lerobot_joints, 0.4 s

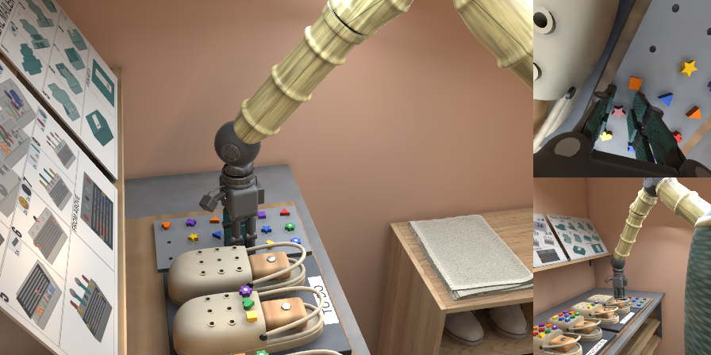R joints 134 10 -10 97 0 -37 -38, 770 -393 43, 0 0 -100, 41 -91 0, 29. Torso joints 606. Camera 657 692 870, 4 -85 -52, -100 -5 0
{"j1.pos": 134.5, "j2.pos": 10.0, "j3.pos": -9.6, "j4.pos": 96.7, "j5.pos": 0.4, "j6.pos": -36.7, "j7.pos": -38.4, "grip.pos": 26, "t1.pos": 606.3}

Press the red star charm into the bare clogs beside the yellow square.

{"j1.pos": 134.5, "j2.pos": 10.1, "j3.pos": -9.6, "j4.pos": 96.6, "j5.pos": 0.2, "j6.pos": -36.9, "j7.pos": -38.7, "grip.pos": 14, "t1.pos": 606.3}
